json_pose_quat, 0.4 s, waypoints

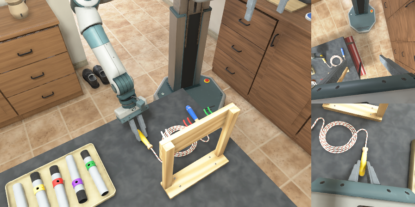R 579 -572 22, 35 11 -93, 26 -96 -1, 22. L 520 -56 446, 0 0 -100, 0 100 0, 128. Camera 1127 -698 881, -61 22 -76, 36 93 -2
{"right": {"position": [0.579, -0.572, 0.022], "rotation": [0.032, -0.974, -0.129, -0.184], "gripper": 0.022}, "left": {"position": [0.520, -0.056, 0.446], "rotation": [0.002, 0.000, -1.000, -0.001], "gripper": 0.128}}

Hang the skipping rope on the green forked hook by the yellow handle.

{"right": {"position": [0.579, -0.536, 0.088], "rotation": [0.152, -0.978, 0.058, -0.133], "gripper": 0.013}, "left": {"rotation": [0.001, 0.000, -1.000, 0.000]}}
